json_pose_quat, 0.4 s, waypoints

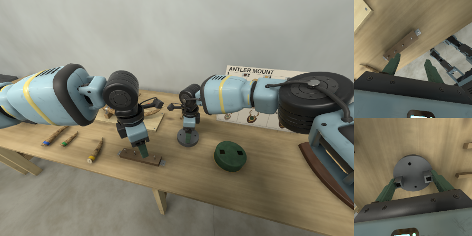R 583 -54 905, 0 0 -100, 100 -8 0, 90. L 429 118 1014, 1 -2 -100, -90 -44 0, 64. Base. Head 0 42. Camera 175 0 1366, 74 0 -67, 0 -100 0
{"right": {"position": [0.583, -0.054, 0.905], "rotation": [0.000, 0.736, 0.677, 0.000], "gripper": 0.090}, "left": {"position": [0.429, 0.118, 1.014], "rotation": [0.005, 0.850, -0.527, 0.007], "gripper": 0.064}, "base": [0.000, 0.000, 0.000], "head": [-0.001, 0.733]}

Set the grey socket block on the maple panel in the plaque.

{"right": {"position": [0.579, -0.065, 0.936], "rotation": [-0.001, 0.747, 0.665, -0.001], "gripper": 0.079}, "left": {"position": [0.428, 0.118, 1.014]}}
